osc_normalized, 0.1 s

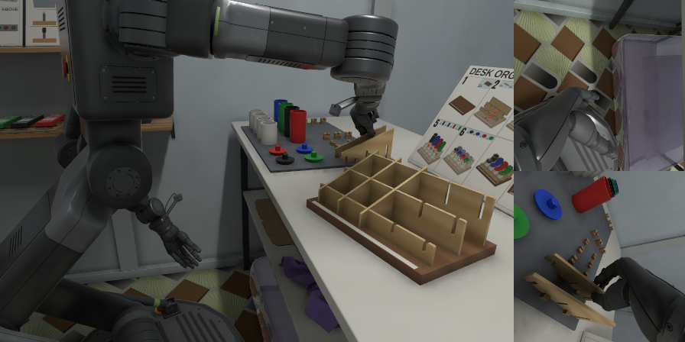R 668 -102 830, 49 -11 -86, 31 95 6, 6, tips 15 36 124, 24 55 126, 7 58 125, -10 40 66, -21 39 60. L 219 193 410, 46 -74 -48, -18 -61 77, 96, tips 15 12 123, 21 -106 124, 4 -106 125, -13 -107 122, -28 -104 102. Base. Camera -132 -796 1091, 48 81 -34, 86 -51 -1

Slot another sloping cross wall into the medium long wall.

[0.000, 0.000, 0.000, 0.000, 0.000, 0.000, 1.00, 0.001, -0.009, 0.000, 0.000, 0.000, 0.000, 0.000, -0.009, 0.000, 0.000, 0.000, 0.000, 0.000, 0.000, 0.000, 0.000, 0.000, 0.000, 0.000, 0.000, 0.000, -1.00, 0.000, 0.000, 0.000, 0.000, 0.000, 0.000, 0.000, 0.000, 0.000, 0.000, 0.000, 0.000, 0.000, 0.000, 0.000, 0.000, 0.000, 0.000]
